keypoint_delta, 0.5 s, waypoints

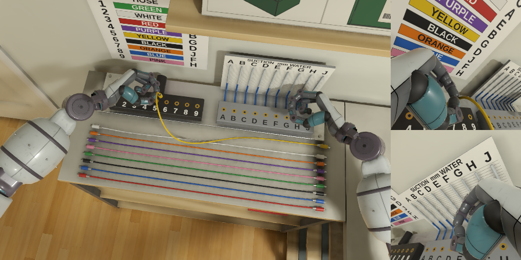R 284 963 426, -91 40 14, 16 0 99, 0, tips 23 50 132, 29 66 135, 9 55 85. L -126 966 485, 90 41 -14, -15 -1 -99, 0, tips 24 -48 134, 28 -63 136, 9 -56 78. Base. Camera 1094, -1 94 35, 100 1 0

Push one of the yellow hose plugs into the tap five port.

R500499499499500500499500500t501501500i500499500m500500500 L501499499499500495500500504t504477486i505521484m500500500
